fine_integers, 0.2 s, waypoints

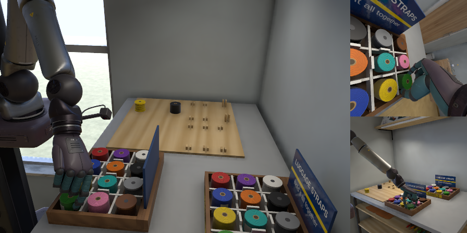R 356 -390 46, -28 -17 -95, 65 -76 -5, 29, tips 15 15 124, 15 74 125, 7 44 63, -10 42 56, -22 42 51. Base. Camera 576 -857 455, 1 91 -41, 100 0 2
35588,-39002,4626,28422,10607,-4969,2892,1498,1532,12406,1504,7410,12550,670,4436,6253,-981,4221,5624,-2201,4159,5065,0,0,0

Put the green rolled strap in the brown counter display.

35592,-39008,4637,28422,10609,-4968,3057,1506,1508,12402,1494,7652,12539,670,4439,6244,-989,4235,5614,-2139,4079,5121,1,3,0
